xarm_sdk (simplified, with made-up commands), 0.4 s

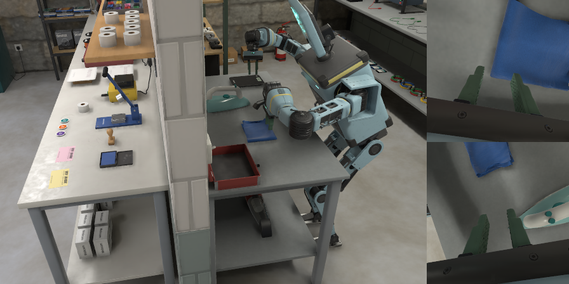R 390 -328 229, 9 49 -86, 98 -18 0, 28. L 405 62 100, 0 -9 -100, 0 -100 9, 42. Base. Camera 956 1685 1074, -13 -83 -53, -98 17 -2
right.set_servo_cartesian([390.0, -327.5, 228.7, 180.0, -30.1, 79.4])
right.set_gripper_position(220)
left.set_servo_cartesian([405.0, 61.7, 99.9, 175.1, 0.0, 0.1])
left.set_gripper_position(321)
base.move(0.0, 0.0, 0.0)

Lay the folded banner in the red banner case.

right.set_servo_cartesian([390.1, -327.6, 228.5, 180.0, -30.2, 79.4])
left.set_servo_cartesian([427.0, 52.8, 43.7, 175.2, 0.1, -0.5])
